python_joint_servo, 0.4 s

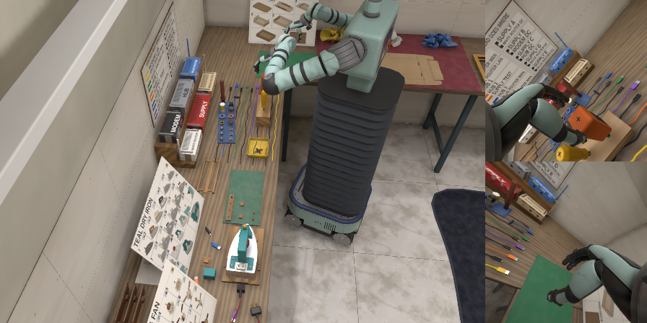R joints 15 41 -19 130 61 -111 77, 403 -231 269, 0 0 -100, 100 2 0, 52, tips 13 7 105, 20 72 105, 5 72 106. L joints 54 34 -65 114 68 -123 136, 430 73 249, 1 -1 -100, -97 -25 0, 60, tips 13 -3 105, 20 -76 105, 5 -75 105. Torso joints 400. Base. Camera -255 1666 1487, 31 -60 -74, -90 -44 -1
right.servo_j([0.270, 0.722, -0.338, 2.269, 1.069, -1.945, 1.345])
right.gripper.move(0.052)
right.move_thumb(0.013, 0.007, 0.105)
right.move_index(0.020, 0.072, 0.105)
right.move_middle(0.005, 0.072, 0.106)
left.servo_j([0.941, 0.591, -1.139, 1.991, 1.186, -2.155, 2.378])
left.gripper.move(0.060)
left.move_thumb(0.013, -0.003, 0.105)
left.move_index(0.020, -0.076, 0.105)
left.move_middle(0.005, -0.075, 0.105)
torso.move(0.400)
base.move(0.000, 0.000, 0.000)

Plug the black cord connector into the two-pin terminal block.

right.servo_j([0.269, 0.721, -0.339, 2.268, 1.068, -1.944, 1.344])
right.move_thumb(0.013, 0.008, 0.105)
right.move_index(0.020, 0.072, 0.106)
right.move_middle(0.005, 0.071, 0.106)
left.servo_j([0.959, 0.593, -1.123, 2.004, 1.235, -2.194, 2.398])
